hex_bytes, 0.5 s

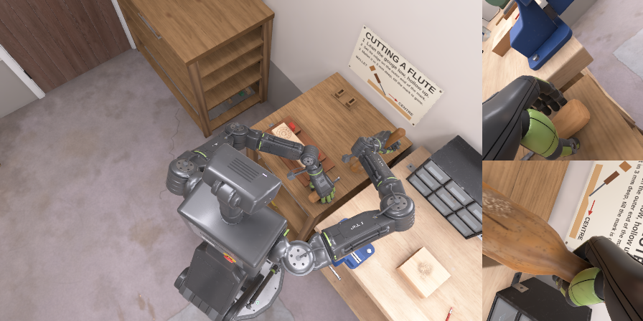R 566 1255 613, 80 56 -22, 14 19 97, 0, tips 14 48 120, 21 52 125, 4 49 123, -13 48 122, -28 50 109. L 290 1403 481, 6 100 2, -55 1 83, 51, tips 15 -14 125, 21 -80 126, 4 -80 126, -12 -80 122, -27 -82 109. Base. Camera 2278, -2 91 42, 100 2 0

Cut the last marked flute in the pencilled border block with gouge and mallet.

800800800800800800FF48067E082B7FF81681C7FB81580C8007E98007FE7F4800800800800800800800A858037A37FC7FF87880080188580080086E801803867801800800800
